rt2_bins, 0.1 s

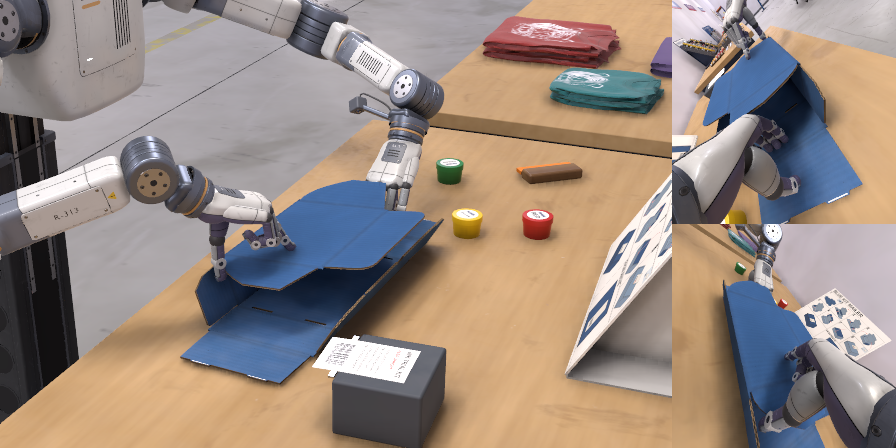R 472 -177 884, 17 18 -97, 66 71 25, 66, tips 17 -10 123, 17 100 126, 6 43 74, -10 40 66, -21 39 60. L 539 152 817, 1 -1 -100, 4 100 -1, 52, tips 15 -13 124, 21 -81 125, 4 -80 125, -12 -81 122, -28 -83 109. Base. Camera 1137 -1440 1571, -36 84 -41, 92 39 0

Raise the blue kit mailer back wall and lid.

0 118 126 138 135 117 132 88 128 127 128 128 129 127 128 128 128 128 128 128 128 128 128 128 128 128 128 128 128 156 128 128 128 127 129 128 128 128 128 128 128 128 128 128 128 128 128 128
